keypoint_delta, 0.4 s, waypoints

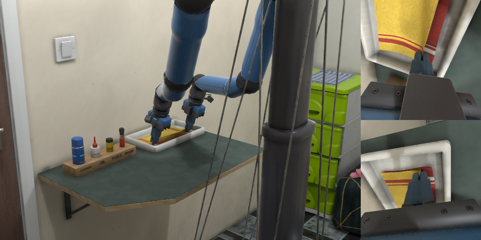R 42 710 2050, -20 96 17, 73 27 -64, 3. L -104 710 1883, -20 96 18, 72 27 -63, 3. Base. Camera 1547, 0 31 95, 100 0 0

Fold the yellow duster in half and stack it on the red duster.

R506509494491497508513504489 L505508495515506487493499506 B500500500
